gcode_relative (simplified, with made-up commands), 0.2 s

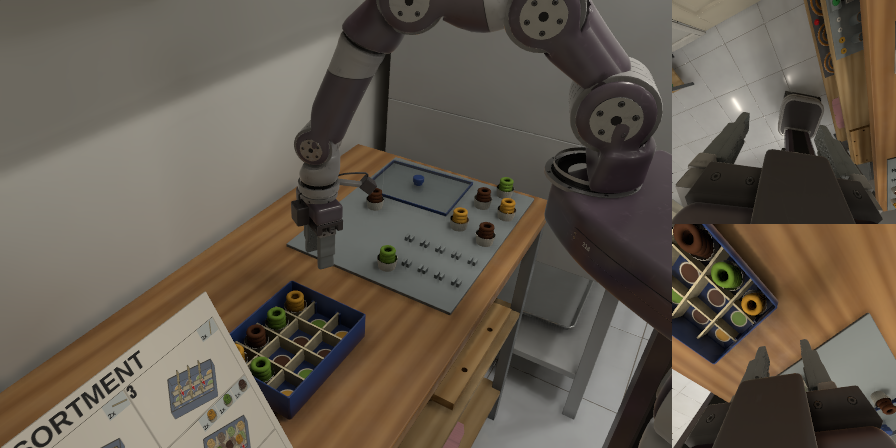R 373 -460 97, 1 0 -100, 2 -100 0, 46. L 426 231 267, 0 0 -100, 0 -100 0, 94. Base. Camera 682 311 727, -34 -75 -56, -91 40 0

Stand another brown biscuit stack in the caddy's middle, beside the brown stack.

T1 G91 G1 X-34.6 Y-34.0 Z-0.4 A-0.2 B-0.1 C-2.7 S45.7
T2 G91 G1 X-0.1 Y-0.3 Z0.1
